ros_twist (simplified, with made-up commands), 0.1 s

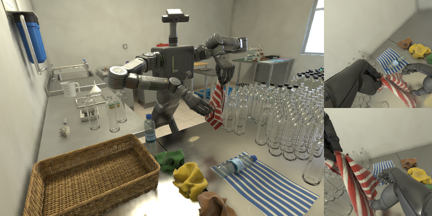R 440 -125 243, 32 72 -62, 92 -40 0, 62, tips 15 9 124, 21 85 125, 4 85 125, -13 86 122, -27 88 109. L 469 -58 373, 0 0 -100, -98 22 0, 0, tips 14 -41 122, 20 -52 126, 3 -50 126, -13 -47 122, -28 -49 109. Base. Camera 1023 -813 604, -77 52 -38, 57 82 -4

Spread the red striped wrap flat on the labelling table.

right_twist: {linear: {x: 0.021, y: 0.054, z: -0.057}, angular: {x: 0.00, y: 0.00, z: 0.00}}
right_gripper: {position: 0.062}
right_thumb: {thumb_x: 0.000, thumb_y: 0.000, thumb_z: 0.000}
right_index: {index_x: 0.000, index_y: 0.000, index_z: 0.000}
right_middle: {middle_x: 0.000, middle_y: 0.000, middle_z: 0.000}
right_ring: {ring_x: 0.000, ring_y: 0.000, ring_z: 0.000}
right_little: {little_x: 0.000, little_y: 0.000, little_z: 0.000}
left_twist: {linear: {x: 0.000, y: 0.000, z: 0.000}, angular: {x: 0.00, y: 0.00, z: 0.00}}
left_gripper: {position: 0.000}
left_thumb: {thumb_x: 0.000, thumb_y: 0.000, thumb_z: 0.000}
left_index: {index_x: 0.000, index_y: 0.000, index_z: 0.000}
left_middle: {middle_x: 0.000, middle_y: 0.000, middle_z: 0.000}
left_ring: {ring_x: 0.000, ring_y: 0.000, ring_z: 0.000}
left_little: {little_x: 0.000, little_y: 0.000, little_z: 0.000}
cmd_vel: {linear: {x: 0.000, y: 0.000}, angular: {z: 0.00}}
